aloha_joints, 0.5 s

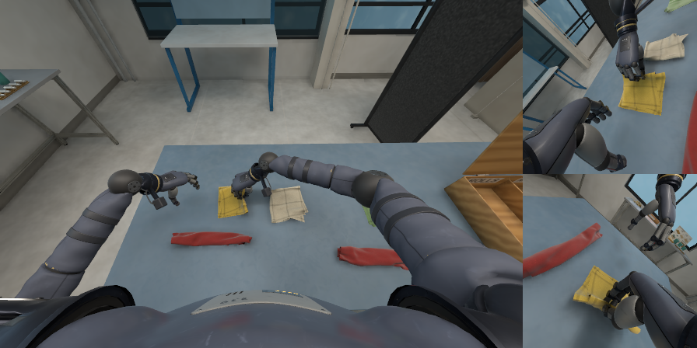R joints 58 13 -88 71 89 -47 -48, 479 77 58, 0 0 -100, -9 100 0, 0, tips 16 43 122, 21 58 125, 3 57 125, -13 53 122, -28 54 110. L joints -2 44 -5 115 -125 66 164, 446 282 134, 0 0 -100, -80 60 0, 75, tips 15 -2 124, 21 -91 126, 4 -92 125, -13 -92 122, -28 -93 108. Torso joints 834. Base. Head 0 54. Camera 123 0 716, 58 0 -81, 0 -100 0
[-0.038, 0.775, -0.092, 2.011, -2.183, 1.159, 2.859, 0.78, 0.015, -0.002, 0.124, 0.021, -0.091, 0.126, 0.004, -0.092, 0.125, -0.013, -0.092, 0.122, -0.028, -0.093, 0.108, 1.004, 0.226, -1.530, 1.242, 1.549, -0.818, -0.839, 0.00, 0.016, 0.043, 0.122, 0.021, 0.058, 0.125, 0.003, 0.057, 0.125, -0.013, 0.053, 0.122, -0.028, 0.054, 0.110, 0.834, 0.000, 0.000, 0.000, 0.000, 0.948]

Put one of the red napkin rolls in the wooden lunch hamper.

[-0.037, 0.776, -0.092, 2.013, -2.183, 1.161, 2.861, 0.79, 0.015, -0.001, 0.124, 0.021, -0.091, 0.126, 0.004, -0.092, 0.125, -0.013, -0.091, 0.122, -0.028, -0.093, 0.108, 1.096, 0.228, -1.532, 1.343, 1.541, -0.863, -0.706, 0.00, 0.016, 0.052, 0.119, 0.020, 0.048, 0.122, 0.004, 0.054, 0.124, -0.013, 0.053, 0.122, -0.028, 0.054, 0.110, 0.834, 0.000, 0.000, 0.000, -0.002, 0.948]
